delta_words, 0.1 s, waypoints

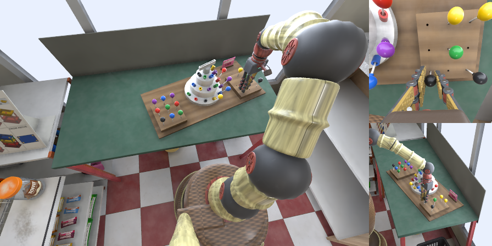R 342 645 571, 1 100 -5, 91 1 42, 21. Camera 722, 0 88 47, 100 0 0

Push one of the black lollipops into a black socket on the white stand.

R up 4 away 1 tipaway 1 tipleft 1 close 9
